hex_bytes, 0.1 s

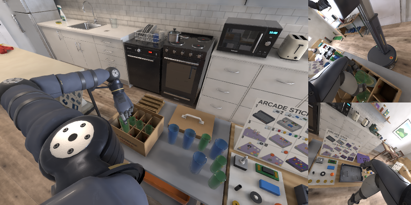R 452 205 -26, 0 100 0, 81 0 58, 96, tips 15 -12 123, 21 106 124, 4 106 125, -13 107 122, -28 104 102. L -154 499 428, -1 100 -1, -51 1 86, 24, tips 15 -20 124, 15 -73 125, 6 -45 63, -10 -42 56, -22 -41 51. Base. Head 54 42. Camera 1475, 0 67 74, 100 0 0

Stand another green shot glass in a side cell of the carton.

8008008008008008000008008008008008008008008008008008008008008008007FF80189E800800800EA8800800800800800800800800800800800800800800800800800800800800
